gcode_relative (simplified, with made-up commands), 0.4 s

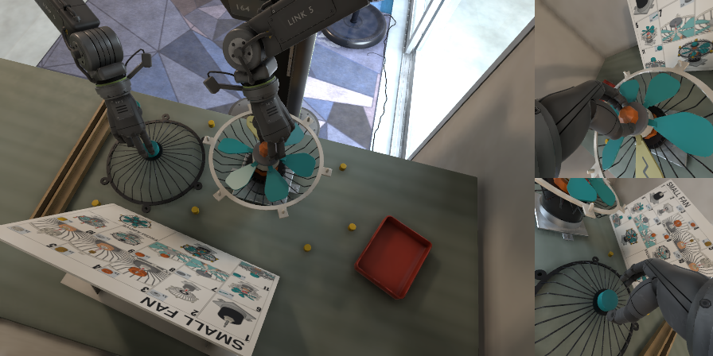R 480 -193 101, 0 0 -100, 81 58 0, 55, tips 12 5 104, 20 73 106, 5 73 105, -8 34 56, -18 33 50. L 462 82 161, 0 0 -100, -71 -70 0, 23, tips 12 -22 104, 20 -58 105, 5 -57 105, -9 -35 48, -18 -34 44. Base. Camera 793 144 732, -42 -7 -90, -25 97 4

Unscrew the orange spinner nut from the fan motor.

T1 G91 G1 X0.0 Y-0.4 Z-0.1
T2 G91 G1 X0.1 Y-0.5 Z-0.3 A-0.2 B0.1 C-37.9 S27.6
T2 M100 (thumb) -2.3 13.9 3.4
T2 M100 (index) 0.2 -7.2 1.1
T2 M100 (middle) -0.1 -7.6 2.4
